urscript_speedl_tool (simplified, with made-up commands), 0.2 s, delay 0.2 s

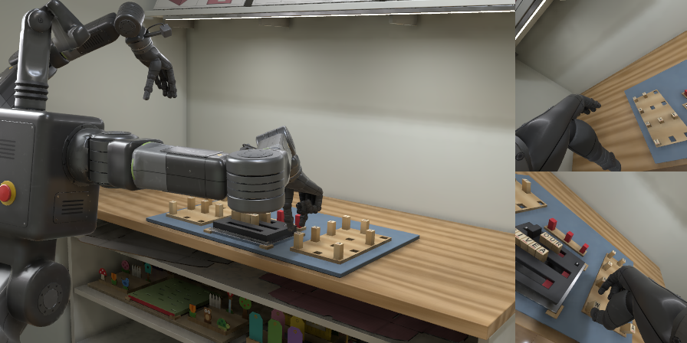R 99 389 1362, 0 100 0, 65 0 76, 16, tips 14 25 124, 15 68 126, 7 43 74, -10 40 66, -21 39 60. L -266 121 1676, 0 100 0, -47 0 -88, 96, tips 15 12 123, 21 -106 124, 4 -106 125, -13 -107 122, -28 -104 102. Base. Camera 466, 0 19 98, 100 -2 0

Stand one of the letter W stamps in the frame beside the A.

right: speedl(in_tool([0.000, 0.000, 0.000, 0.00, 0.00, 0.00]), a=5)
right: rq_move(214)
right: set_thumb([0.000, 0.000, 0.000])
right: set_index([0.000, 0.000, 0.000])
right: set_middle([0.000, 0.000, 0.000])
right: set_ring([0.000, 0.000, 0.000])
right: set_little([0.000, 0.000, 0.000])
left: speedl(in_tool([-0.002, -0.001, 0.001, 0.00, 0.00, 0.00]), a=5)
left: rq_move(0)
left: set_thumb([0.000, 0.000, 0.000])
left: set_index([0.000, 0.000, 0.000])
left: set_middle([0.000, 0.000, 0.000])
left: set_ring([0.000, 0.000, 0.000])
left: set_little([0.000, 0.000, 0.000])
set_base([0.000, 0.000, 0.00])
